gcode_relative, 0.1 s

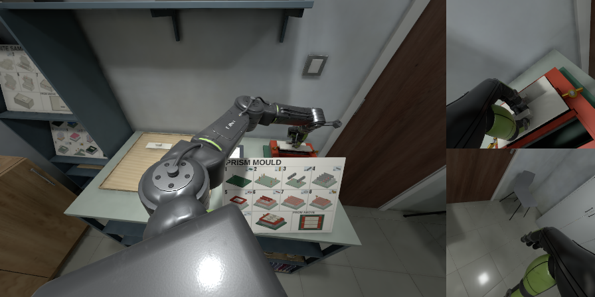R 331 -379 1210, 0 0 -100, 100 1 0, 96, tips 15 -12 123, 21 106 124, 4 106 125, -13 107 122, -28 104 102. L 632 443 926, -3 -9 -100, -52 -85 10, 7, tips 14 -36 124, 23 -58 126, 6 -58 126, -10 -43 56, -22 -42 51. Base. Head 66 43. Camera 57 75 1433, 30 67 -68, 91 -41 0

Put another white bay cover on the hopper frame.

T1 G91 G1 X-0.1 Y0.4 Z0.1
T2 G91 G1 X0.5 Y-0.1 Z-4.2 A0.0 B0.0 C0.0 S0.0
